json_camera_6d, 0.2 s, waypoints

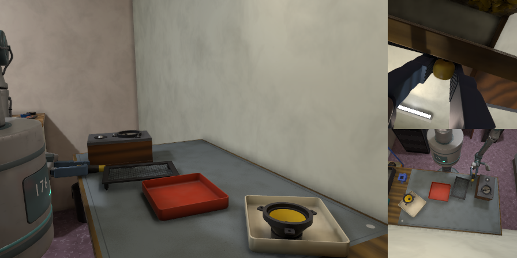R -365 127 1035, 96 -1 29, -29 -18 94, 28. Base. Camera 1140, -2 -98 -19
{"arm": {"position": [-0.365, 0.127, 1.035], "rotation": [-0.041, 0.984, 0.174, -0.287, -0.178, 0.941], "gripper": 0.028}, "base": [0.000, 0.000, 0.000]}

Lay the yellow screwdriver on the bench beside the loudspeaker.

{"arm": {"position": [-0.365, 0.127, 1.035], "rotation": [-0.040, 0.984, 0.173, -0.286, -0.178, 0.942], "gripper": 0.000}, "base": [0.000, 0.000, 0.000]}
